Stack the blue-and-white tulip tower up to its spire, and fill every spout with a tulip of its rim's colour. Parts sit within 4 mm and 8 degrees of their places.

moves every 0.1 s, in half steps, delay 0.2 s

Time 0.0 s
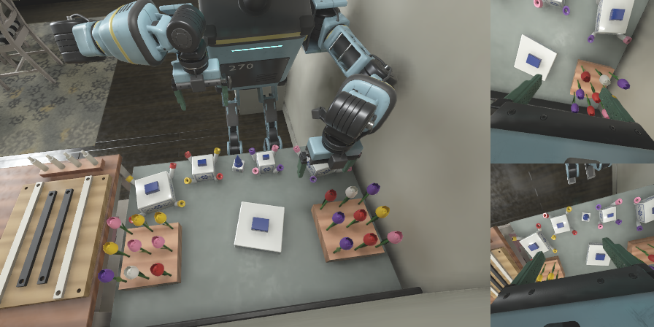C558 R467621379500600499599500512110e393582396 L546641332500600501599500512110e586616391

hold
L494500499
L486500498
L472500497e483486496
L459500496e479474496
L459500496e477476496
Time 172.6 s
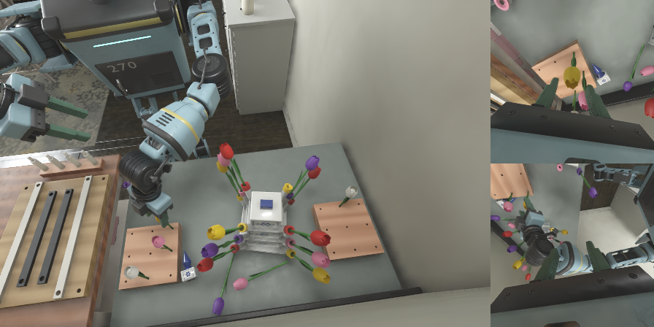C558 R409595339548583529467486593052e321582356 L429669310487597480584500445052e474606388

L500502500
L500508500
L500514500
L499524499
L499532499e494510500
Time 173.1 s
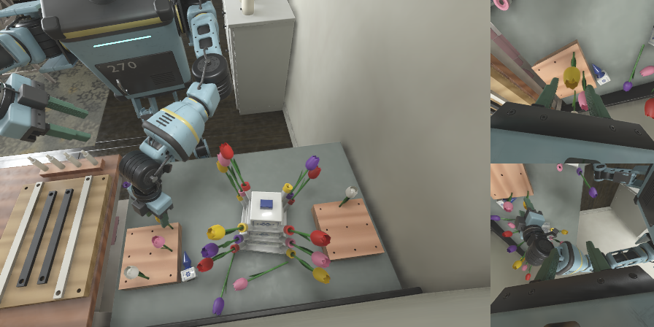C558 R409595339548583529467486593052e321582356 L429670310487597480584500445052e474606388

L497536500
L500532500
L500526500
L500518500
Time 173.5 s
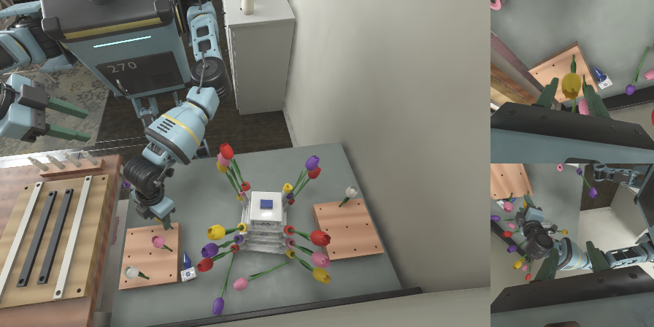C558 R409595339548583529467486593052e321582356 L428676310487597480584500445052e473609388

L500508500
hold
hold
L500500500500500500474
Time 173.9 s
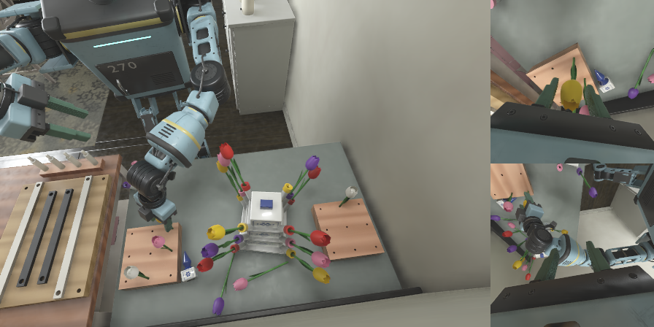C558 R409595339548583529467486593052e321582356 L428679310487597480584500445052e472611388

hold
hold
hold
hold
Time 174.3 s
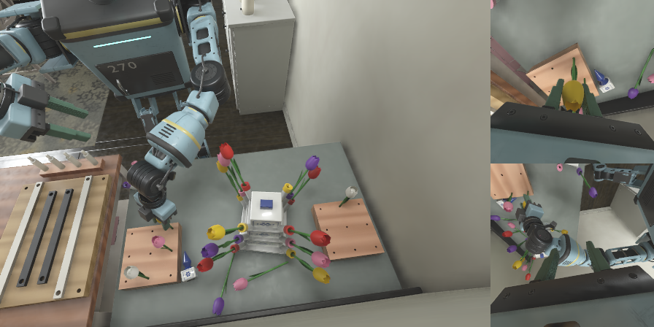C558 R409595339548583529467486593052e321582356 L428679310487597480584500445030e472611388

hold
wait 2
L500488500
L500472500
L501450501
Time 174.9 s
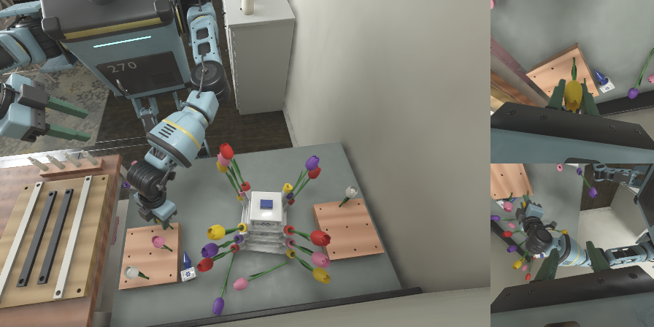C558 R409595339548583529467486593052e321582356 L428678310487597480584500445027e472610388

L502434504
L509424514499498501500
L518426528497498503500e557448516
L533432546497498506500
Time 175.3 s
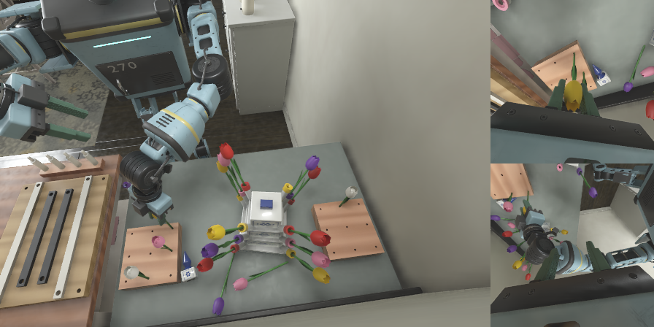C558 R409595339548583529467486593052e321582356 L429666311487597479584500446027e477604388

L544436564496498507500
L550444575496496507500
R500500500 L551446577495496509500
L551446577495496509500
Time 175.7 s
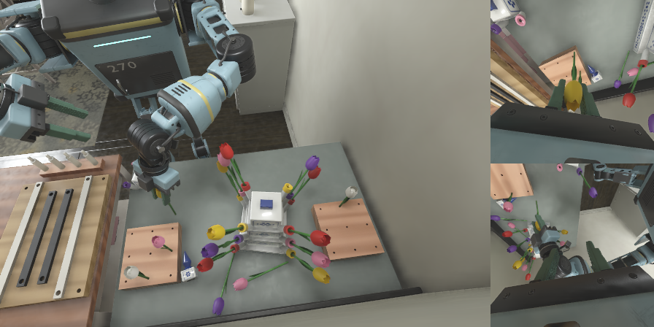C558 R409595339548583529467486593052e321582356 L438652324483596476585502447027e496594396

L553446578497498509500e583474569
L551444580497498509500
L550446578496496507500
L551448577496496507500
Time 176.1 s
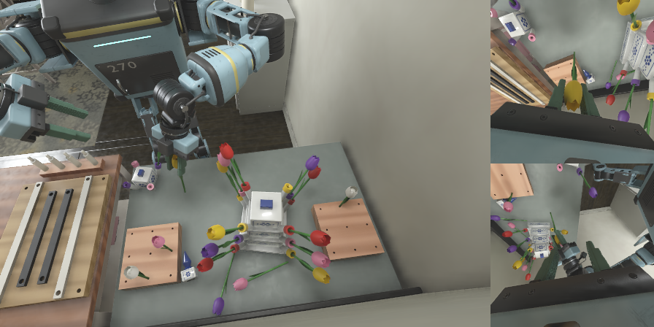C558 R409595339548583529467486593052e321582356 L449640340478593471586505449027e515589411

L553446578496496510500
L554444577496498510500
L557446574495498509500e550492595
L564448569495496509500
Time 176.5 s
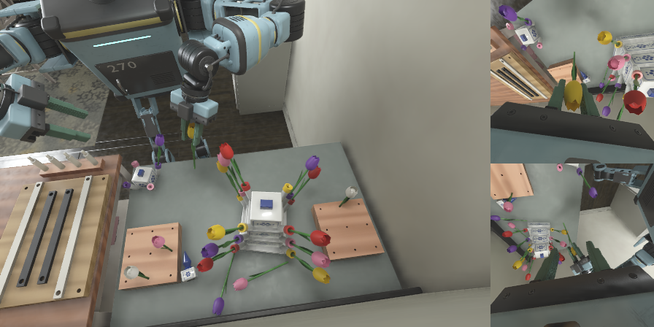C558 R409595339548583529467486593052e321582356 L460628357473590467587509452027e528588430

L569450564495496509500
L579452551496496510500
L587458536496496510500
L595466519495494511500
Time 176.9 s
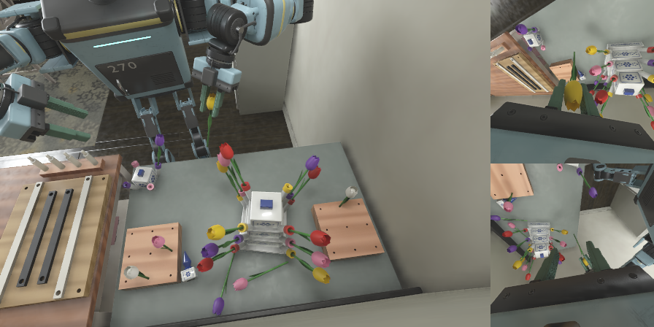C558 R409595339548583529467486593052e321582356 L474617370468587462588512454027e537589451

L600474502493494510500
L602484484493496510500
L601492467493496510500e503508517
L595500456495496509500e501502496
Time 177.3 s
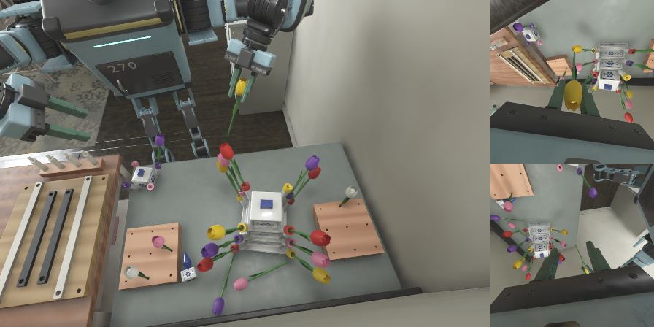C558 R409595339548583529467486593052e321582356 L496611371463582457588517456027e539593464

L594504449495496509500e500500480
L592508444496496507500e498498468
L592508442494496506500
L591508440493496507500
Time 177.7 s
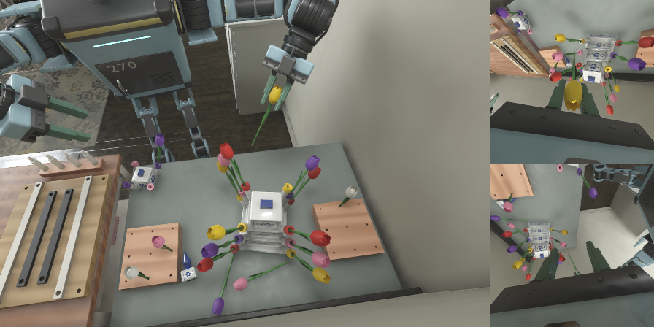C558 R409595339548583529467486593052e321582356 L516612361458578453588522458027e539593460

L588510440495494509500
L581516442496496507500
L567522445494496506500
L544528454
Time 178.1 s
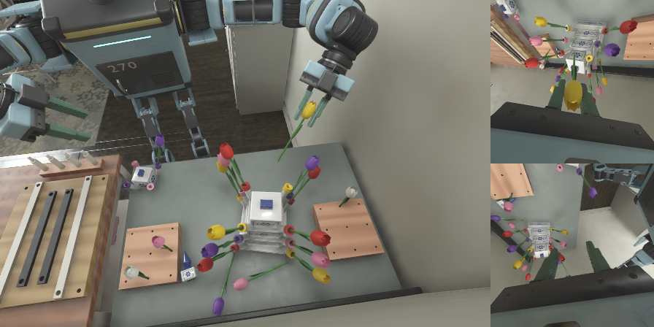C558 R409595339548583529467486593052e321582356 L535614348455573448588525459027e537594448

L522532466499498501500
L505524480499498501500
L497516492
hold
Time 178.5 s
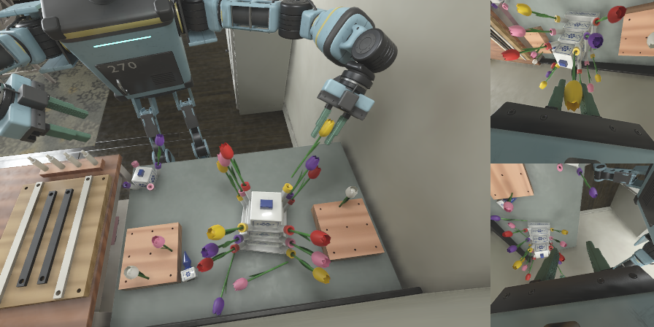C558 R409595339548583529467486593052e321582356 L541620341454571446588527460027e534596439

hold
hold
hold
L497502497500498497500
L493502496497498494500
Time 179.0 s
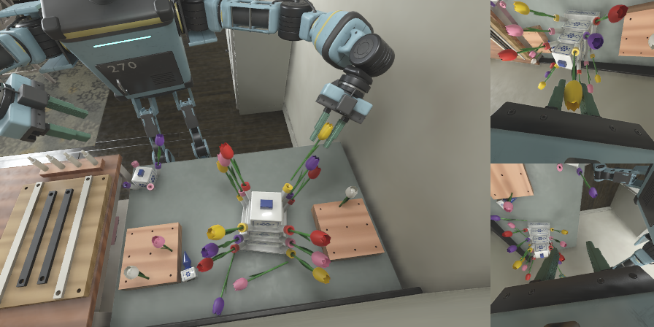C558 R409595339548583529467486593052e321582356 L541621341455571446588526461027e534596439

L489506492497498494500
L486512489500498494500
L486520486501498496500
L486524483503500497500e496498490
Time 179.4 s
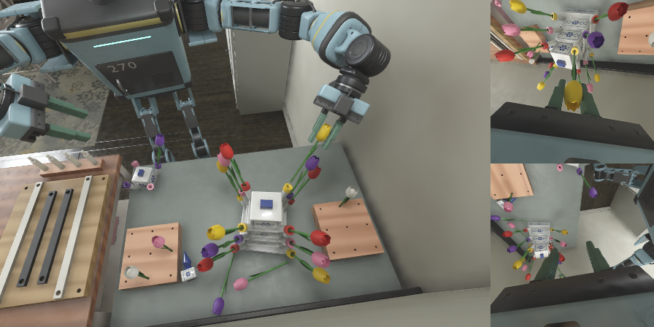C558 R409595339548583529467486593052e321582356 L539622339458572445589523462027e535597441

L485528480
L485530478504502498500
L484534479506502497500
L485530480506500497500
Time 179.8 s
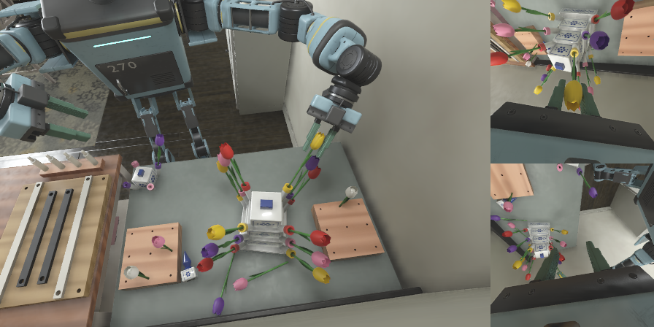C558 R409595339548583529467486593052e321582356 L536627336459574446590522462027e533597437

L491522486
L494512492501500499500
L498504496
hold
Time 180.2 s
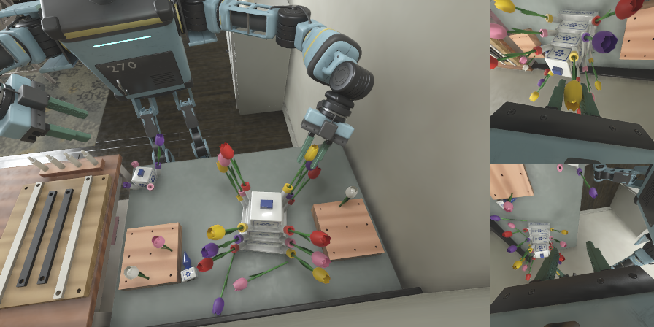C558 R409595339548583529467486593052e321582356 L533633332460576449590522462027e532598434

hold
hold
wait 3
R499508504499494499503 L500500500500500500525
R497516509496488499500
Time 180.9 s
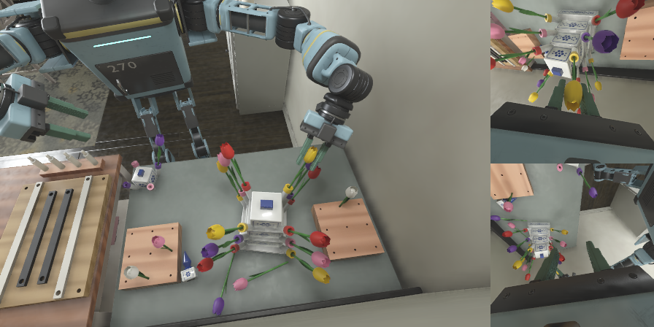C558 R409595339548583529467486593052e321582356 L533633332461576449590521462027e532598433

R492528514494480497500
R489536520491472497500 L500498500
R488544521491466497500 L503492506
R489542523490464496500 L509482511
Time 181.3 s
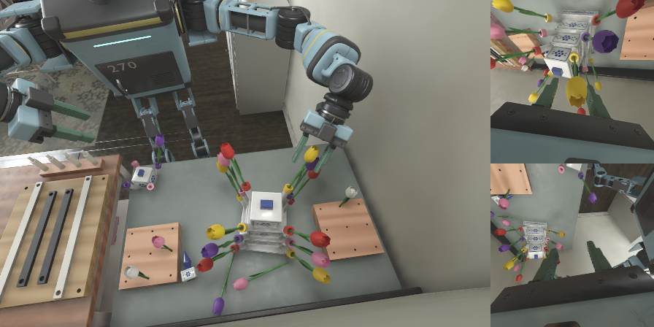C558 R408601342545583532453491588055e319585356 L533633332460576449590521462052e532598433

R489544523490464496500 L519468524
R488542521490464496500 L526452533
R488542521490464496500 L535444545499502501500
R489540520490464496500 L541444553497506500538
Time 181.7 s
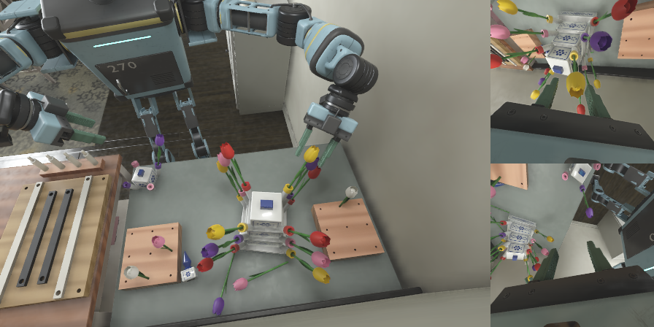C558 R406610347538585537431499573055e318591355 L537627336461576449590521462052e533596437

R489540520489464497500 L545448563494510500500
R489540520489464497500 L541454570493514502500e514486538
R488540519490464496500 L516466573493518502500e515490553
R488540519490464496500 L483474575490522502500
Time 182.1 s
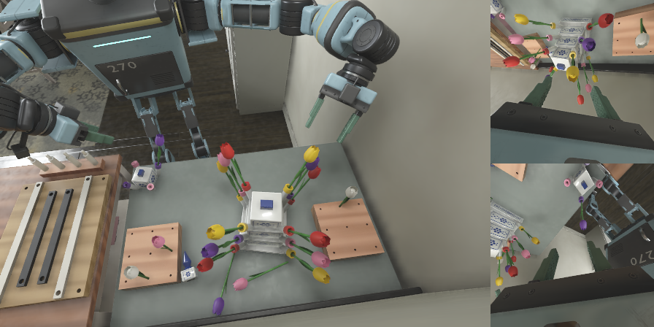C558 R403619351530587539415506552055e318595355 L546615349457574449587520456089e536593444

R488538519490464496500 L448486569489522500500
R488538519490464496500 L422496558489520500500
R489540517490464496500 L406506549492518500500
R489540517489464495500 L399508542493518502500
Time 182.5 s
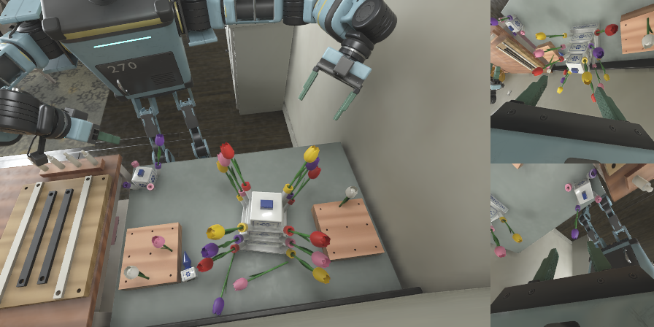C558 R401627355522589540404512526055e317600354 L537612364449570450579516441090e539595461

R489540517489464495500 L398510537492518503500
R489540517490464496500 L399512536492516503500
R490540516489464497500 L399512536493516502500
R490540516489464497500 L399510536493516502500
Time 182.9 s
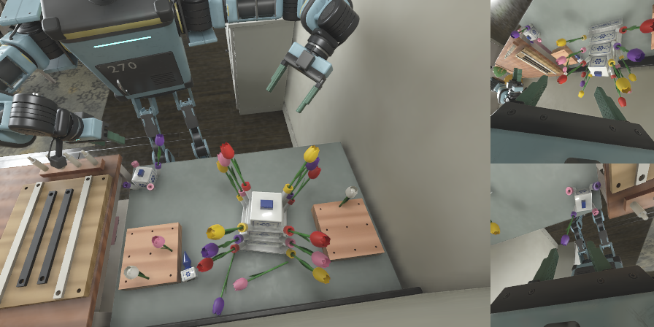C558 R398636358514592537401516499055e317604354 L515614372442566452571513431090e540598473

R490544516490464496500 L398512537493516502500
R492544514490464496500 L399514539492516503500
R490542513490466496500 L402518536492518503500
R490544513490464496500 L405528536490520502500
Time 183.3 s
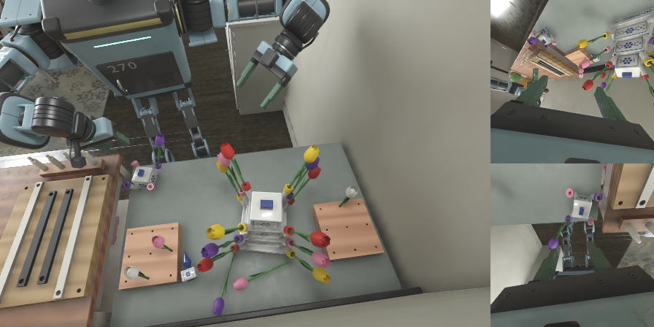C558 R396645361507594532406517471055e317608355 L494616381436563456563509423090e539600480

R490544510490464496500 L412542534490520502500
R493544510489464495500e497512503 L421556530490520502500
R495546509489464495500 L440568522492518500500
R495546509490464496500 L461574515493516502500
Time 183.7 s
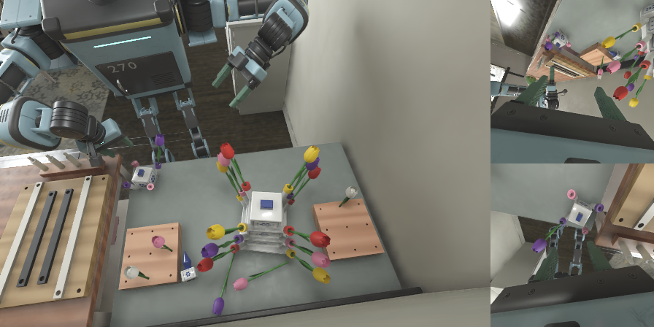C558 R394655364502597526418517446055e317612355 L474625388430559461551504414090e539601482

R496546507490464496500 L479564508493514502500
R496546504489464495500 L490546504
R496548504490464496500 L499522501499504499500
R496548504489464497500 L500506500500502500500
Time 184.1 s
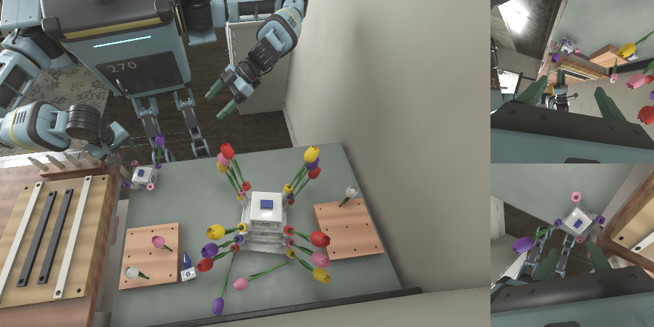C558 R394665365499598518436514425055e317616356 L469638390426557465543500410090e539602481

R497546503489466495500
R497546503489466495500
R497548500490464496500
R499548501490464496500
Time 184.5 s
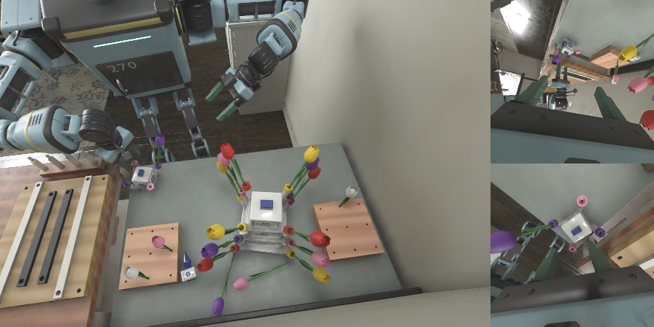C558 R393675366498600510458508410055e316620357 L469639390426557465542500409090e539603481

R500546500490466496500
R500540500490468496500
R500532500491476497500
R501520499496484499500
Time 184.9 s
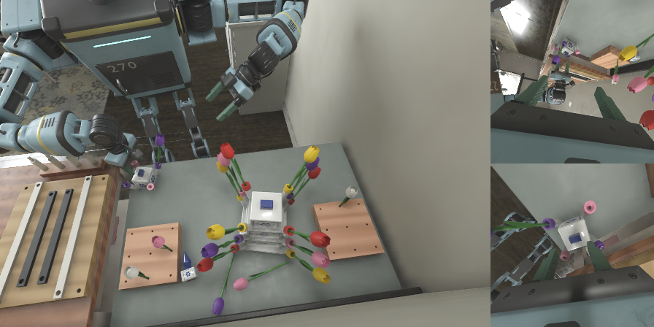C558 R393685366499600502483502401055e316624358 L469639390426557465542500409090e539603481

R501510499499492499500
hold
hold
hold
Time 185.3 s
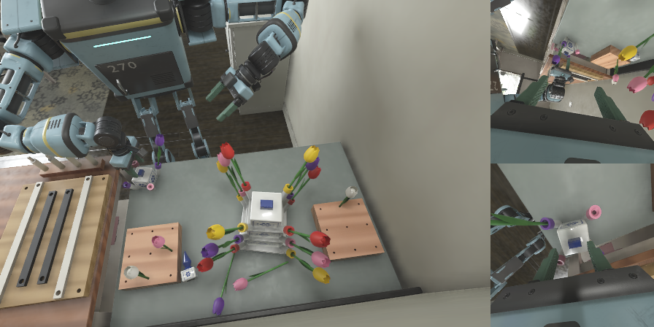C558 R393688365500600500490500400055e316625358 L469639390426557465542500409090e539603481

R501506499500502500497
R504514496
R506524494e507504498
R504530493
R503524494
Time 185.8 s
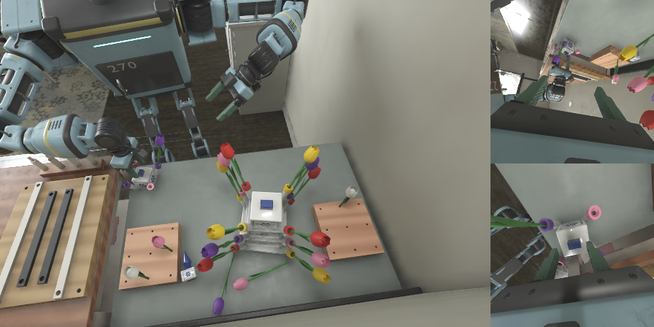C558 R393690365500600500490500401052e317626358 L469639390426557465542500409090e539603481

R501518499
R500508500
hold
R500500500
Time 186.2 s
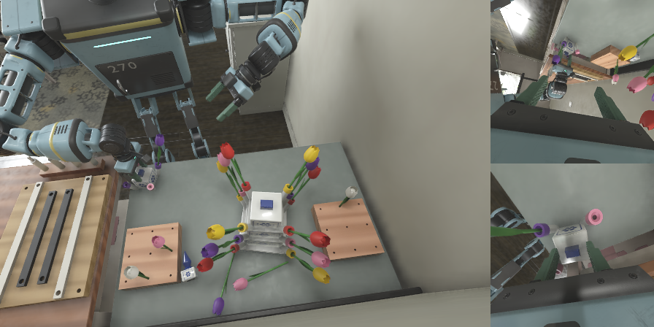C558 R394695364500600500490500401052e318628358 L469639390426557465542500409090e539603481

R500500500500500500460
R500500500500500500460
R500500500500500500460
R500500500500500500472
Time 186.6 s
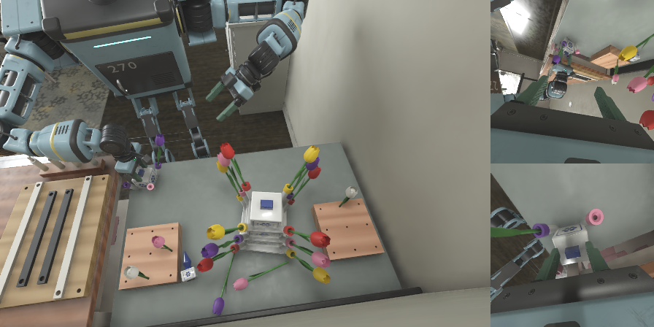C558 R394695364500600500490500401035e318628358 L469639390426557465542500409090e539603481

hold
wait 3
R500492500
R500484500
R501468499
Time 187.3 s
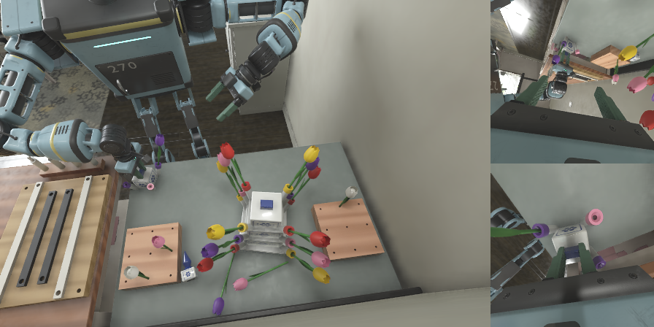C558 R394694364500600500490500401025e318627358 L469639390426557465542500409090e539603481

R504454498
R508440497
R511432497
R514428497
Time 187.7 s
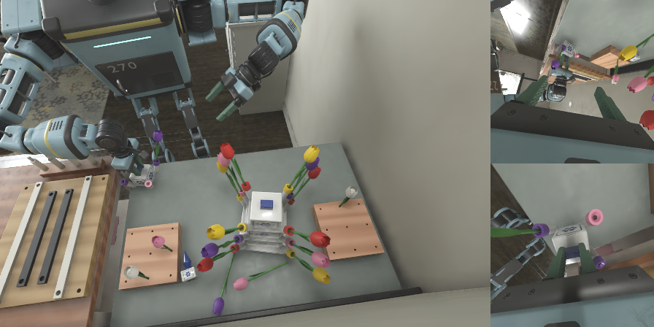C558 R395685364500600500490500401025e318623357 L469639390426557465542500409090e539603481

R513428495
R508424491
R504420490
R501416487
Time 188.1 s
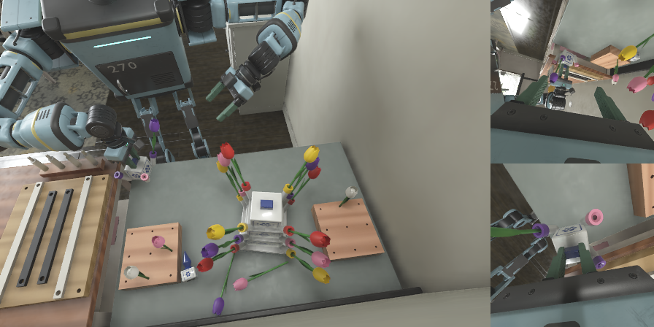C558 R397670363500600500490500401025e320616355 L469639390426557465542500409090e539603481

R497414486e498448496
R493414485
R487412485
R477418486
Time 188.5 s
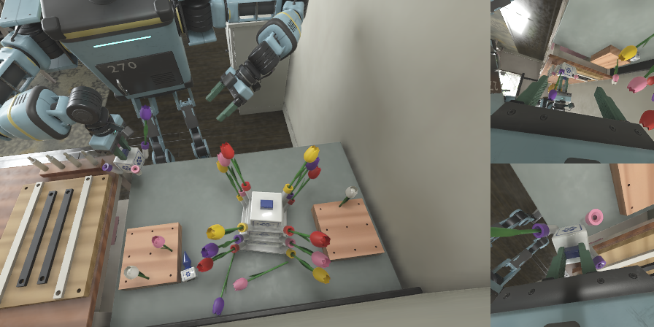C558 R396651360500600500490500401025e320606354 L469638390426557465542500409090e539602481

R467420488500496500500
R455430492500494500500e459456511
R442438497500492500500e444448518
R429450499500492500500e431458525
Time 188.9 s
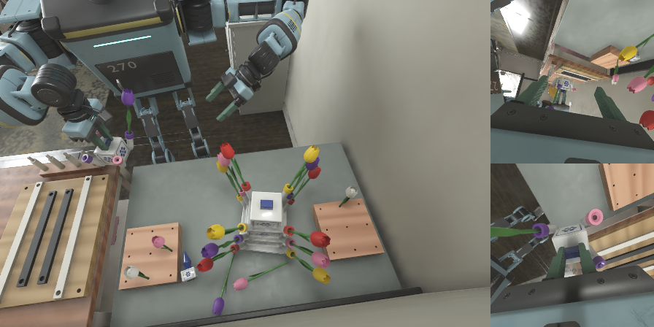C558 R389635358500600500492500400025e314597355 L469639390426557465542500409090e539603481

R421460502500490500500e427480530
R418470505501490501500e424494533
R415478505501490501500e422498538 L500502500
R414482506500488500500
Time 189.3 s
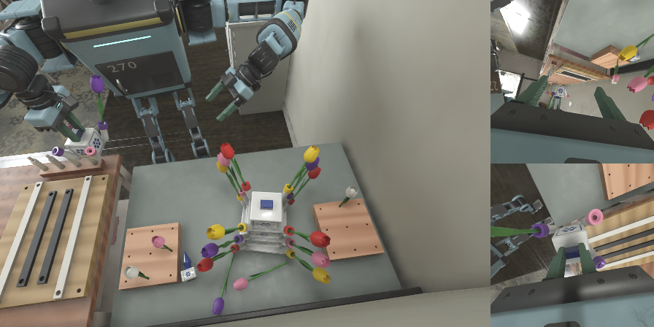C558 R373626358500600500499500400025e298591362 L469639390426557465542500409090e539602481

R412482507500488500500
R414482509500490500500
R415482507501490501500
R414482506501488501500
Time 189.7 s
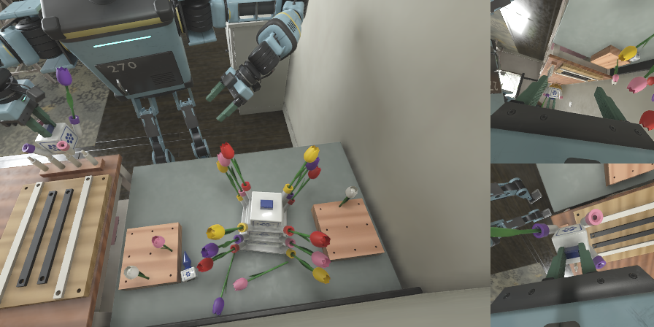C558 R354622360501600500508500400025e282592372 L469639390426557465542500409090e539603481

R414482506500488500500
R417484506500490500500
R424486507500490500500
R444488504500492500500
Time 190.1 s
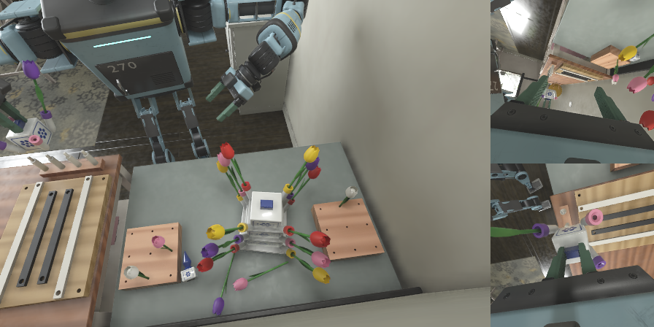C558 R336619361500600500516500401025e269594385 L469639390426557465542500409090e539603481

R462490502
R483494500
hold
R500500500
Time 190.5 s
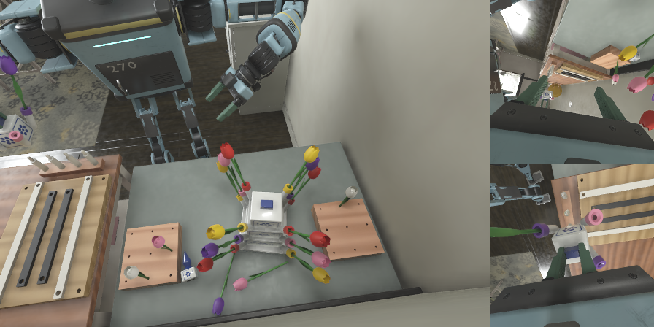C558 R327617362500600500520500402025e264595392 L469639390426557465542500409090e539603481

hold
hold
B501503505
B504509514
B506515525
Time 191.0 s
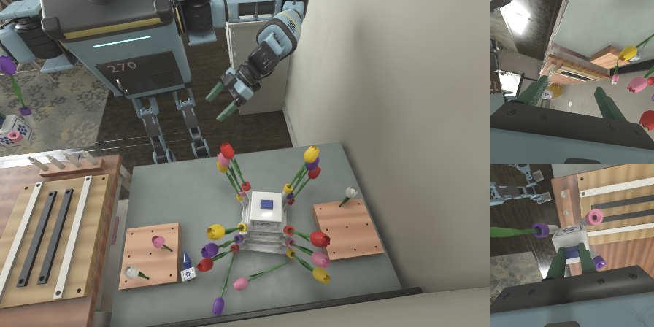C558 R327617362500600500520500402025e264595392 L469639391426557465542500409090e539603481

B509521535
B511526544
B512530551
B512533556
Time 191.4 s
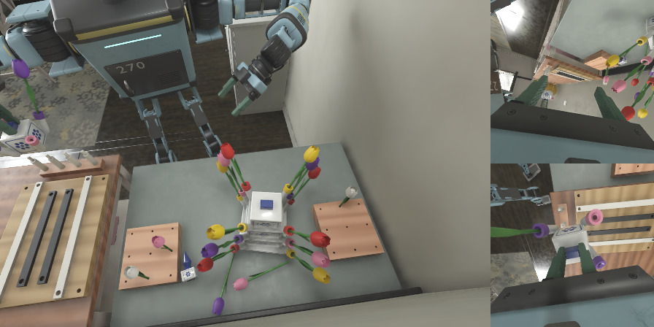C558 R347617355500600500529500404025e281595379 L485639397430557458551500414090e546603495

B513536560
B514537562
L501500502 B515537563
R500498500500498500500 B514536561
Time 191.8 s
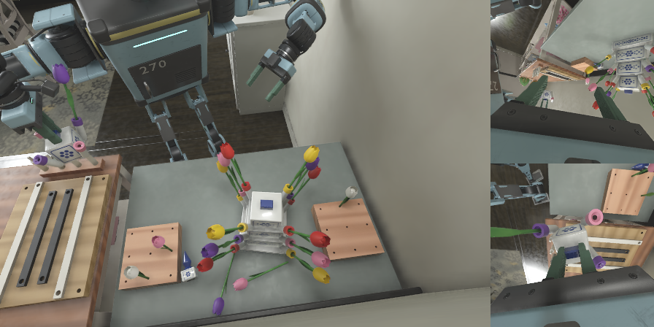C558 R383617348500600500546500411025e314595360 L512639414438557446565500424090e555603520

B513534557
B512530552
B510526545
B509522537
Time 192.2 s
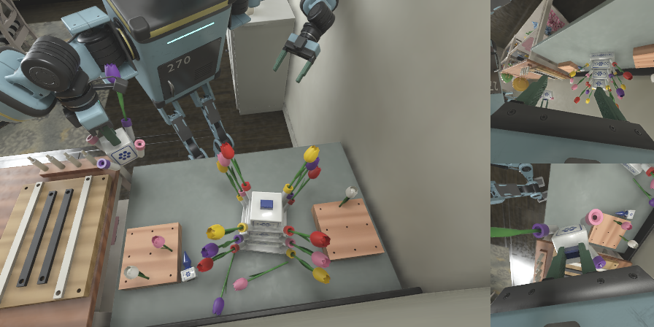C558 R420617347500600500561500421025e350595347 L535639434448557436577500437090e559603546

B507517528
B505511519
hold
B505497502
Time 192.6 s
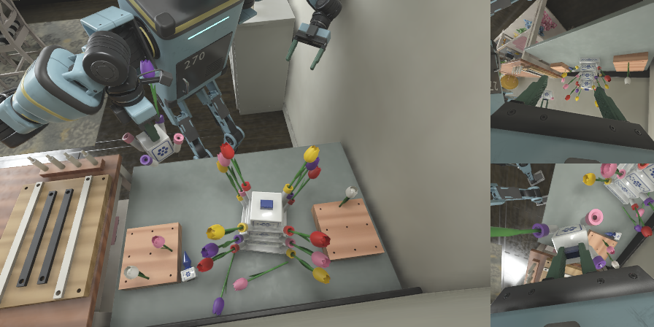C558 R439617349500600500568500427025e369595343 L546639446454557432583500444090e559603560

B512488499
B522481500
B530474500
B536470500
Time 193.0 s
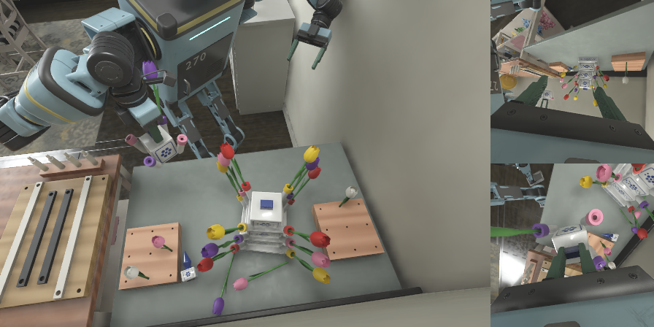C558 R439617344500600500568500427025e369595336 L546638441454557432583500444090e559603554

B538469500
B536470501
B532473501
B525479500
